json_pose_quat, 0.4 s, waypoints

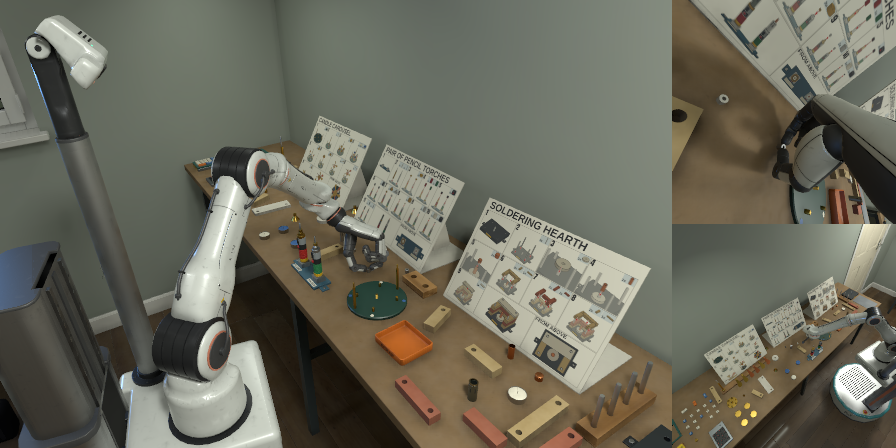R 564 390 6, -3 -37 -93, 100 -9 0, 0, tips 24 50 154, 26 80 156, 9 62 101, -14 57 91, -30 56 81. Base. Camera 153 -734 827, 24 85 -48, 95 -30 -7
{"arm": {"position": [0.564, 0.390, 0.006], "rotation": [0.127, 0.726, 0.661, -0.137], "gripper": 0.000, "thumb": [0.024, 0.050, 0.154], "index": [0.026, 0.080, 0.156], "middle": [0.009, 0.062, 0.101], "ring": [-0.014, 0.057, 0.091], "little": [-0.030, 0.056, 0.081]}, "base": [0.000, 0.000, 0.000]}

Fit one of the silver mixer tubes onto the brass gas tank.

{"arm": {"position": [0.564, 0.389, 0.034], "gripper": 0.001, "thumb": [0.025, 0.054, 0.154], "index": [0.027, 0.077, 0.156], "middle": [0.009, 0.062, 0.097], "ring": [-0.014, 0.058, 0.086], "little": [-0.030, 0.057, 0.077]}}
